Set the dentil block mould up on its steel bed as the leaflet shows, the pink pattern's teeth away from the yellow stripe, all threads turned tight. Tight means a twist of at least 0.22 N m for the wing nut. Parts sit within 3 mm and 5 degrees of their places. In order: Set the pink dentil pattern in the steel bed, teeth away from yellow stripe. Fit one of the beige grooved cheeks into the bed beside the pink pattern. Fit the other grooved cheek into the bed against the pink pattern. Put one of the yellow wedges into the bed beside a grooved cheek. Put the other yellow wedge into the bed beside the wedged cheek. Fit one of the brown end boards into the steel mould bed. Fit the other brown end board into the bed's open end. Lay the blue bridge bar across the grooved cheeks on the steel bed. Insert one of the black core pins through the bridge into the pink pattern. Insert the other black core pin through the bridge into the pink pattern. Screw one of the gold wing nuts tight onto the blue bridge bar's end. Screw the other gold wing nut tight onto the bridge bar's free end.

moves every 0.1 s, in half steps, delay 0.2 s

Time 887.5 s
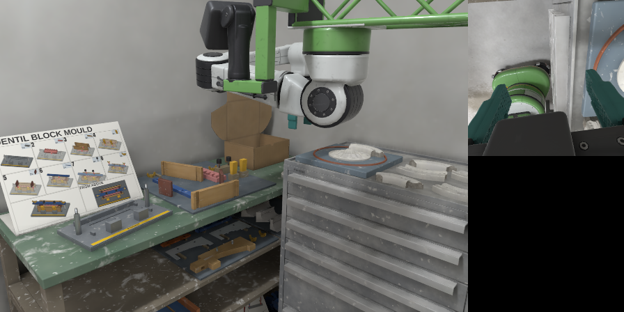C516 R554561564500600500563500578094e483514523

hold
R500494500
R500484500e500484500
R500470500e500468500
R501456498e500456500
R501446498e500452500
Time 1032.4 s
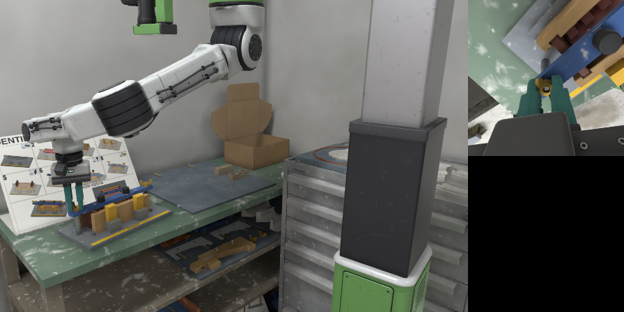C516 R387607494500600500595500532016e442527436

R500498500500602500500
R500498500500602500500
R500498500500602500500
R500498500502598501500e491478500
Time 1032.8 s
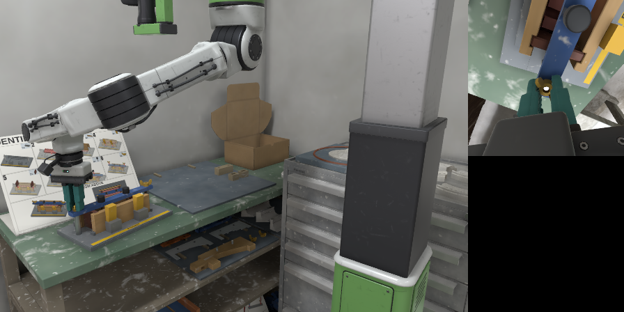C516 R387607494500600500595500469016e440523436

R500498500502590501500
R500498500500580500500
R500498500500568500500
R500498500500548500500
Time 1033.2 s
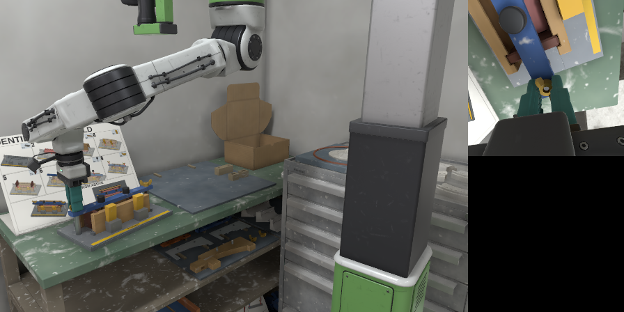C516 R387607494500600500555500417016e439519436

hold
R500498500500510500500
hold
hold
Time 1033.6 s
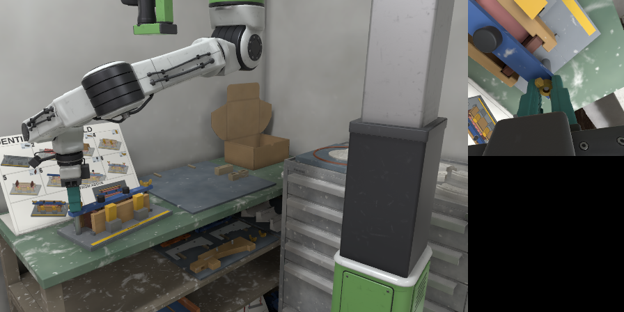C516 R387607494500600500533500406016e438519436

R500498500500506500530
hold
hold
hold
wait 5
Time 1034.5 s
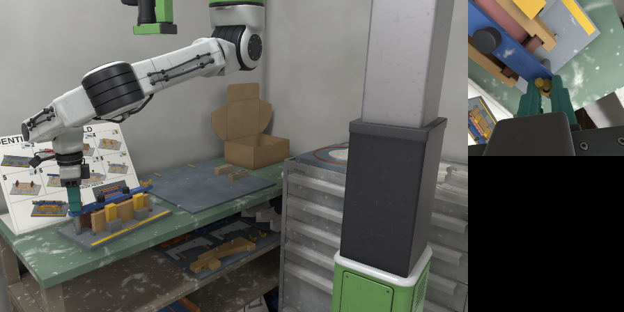C516 R387607494500600500532500405019e438519436

hold
hold
hold
R502486501
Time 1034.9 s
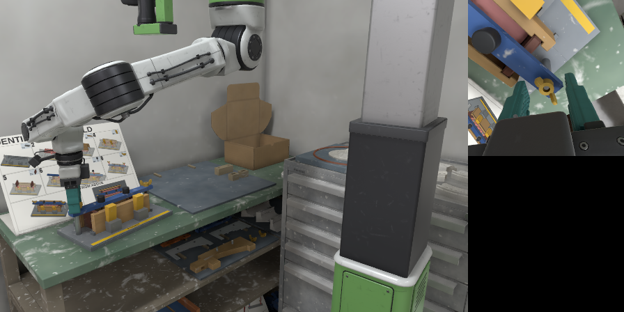C516 R387606494500600500530500405046e438519436

R501458503
R503430508e498454490
R506410516e495442491
R512406527e493446497
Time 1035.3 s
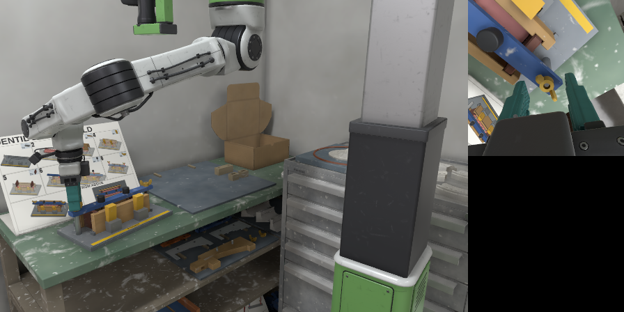C516 R387601494500600500530500405046e438514435

R516410542e489466504
R518426548e486488511
R518448548e484506515
R515470535e491514509
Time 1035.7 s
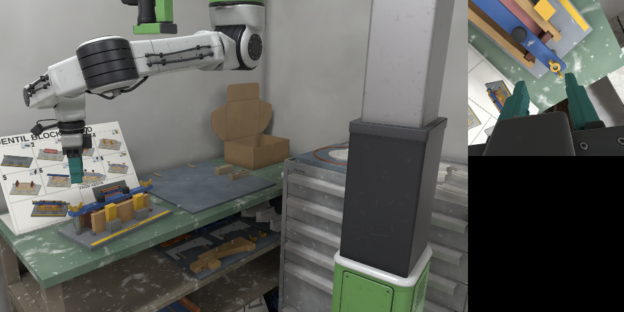C516 R390582501500600500530500405046e436506435

R508488517
R500496504
R500500500
hold
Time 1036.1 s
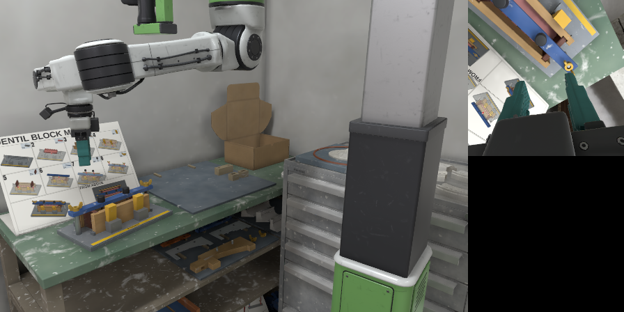C516 R392576507500600500530500405046e435508437

hold
hold
hold
hold
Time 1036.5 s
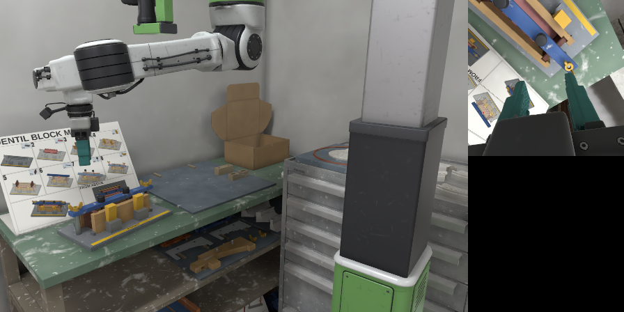C516 R392576507500600500530500405046e435508437

hold
hold
hold
hold
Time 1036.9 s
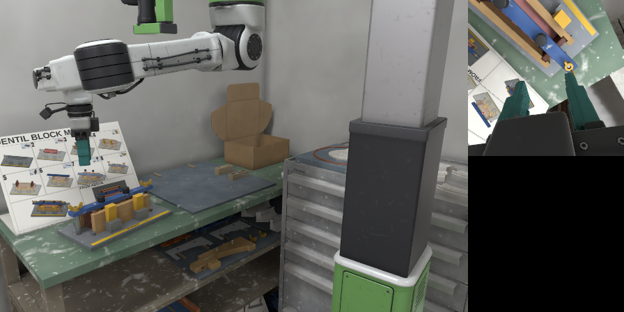C516 R392576507500600500530500405046e435508437

done
